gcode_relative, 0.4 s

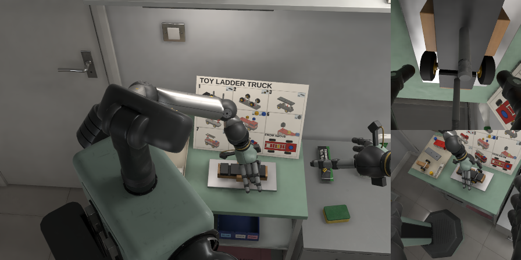R 549 -108 511, -9 78 -61, 97 -8 -24, 126, tips 0 -75 145, 23 74 147, 0 74 147, -23 74 147. L 574 213 56, 26 -22 -94, 63 78 -1, 99, tips 0 60 145, 23 -99 132, 0 -57 147, -23 -102 129. Base. Camera -109 -486 1443, 34 54 -77, 83 -56 -3

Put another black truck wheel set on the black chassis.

T2 G91 G1 X-37.8 Y24.4 Z32.2 A2.6 B-2.3 C0.8 S97.5
T2 M100 (thumb) 0.0 2.1 -1.6
T2 M100 (index) 0.0 0.7 1.8
T2 M100 (middle) 0.0 -5.7 -1.5
T2 M100 (ring) 0.0 -1.2 -1.2
